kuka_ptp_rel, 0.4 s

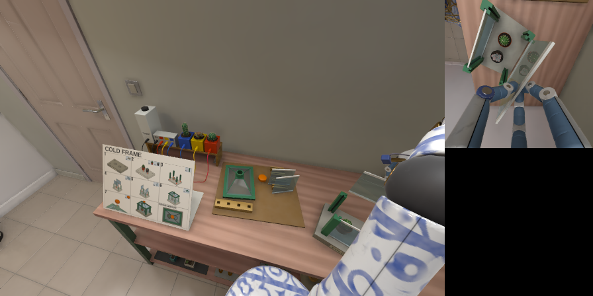R joints 19 25 -23 73 11 78 -18, 490 -291 285, 8 -4 -100, 91 -40 9, 0, tips 0 -10 146, 5 4 146, -5 4 146. Torso joints 508. Base. Camera 22 172 722, 74 19 -64, 25 -97 0

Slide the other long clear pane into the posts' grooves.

PTP_REL {A1 0.04, A2 -0.10, A3 0.01, A4 0.65, A5 -0.01, A6 -0.55, A7 -0.15}
GRIP(36.5)
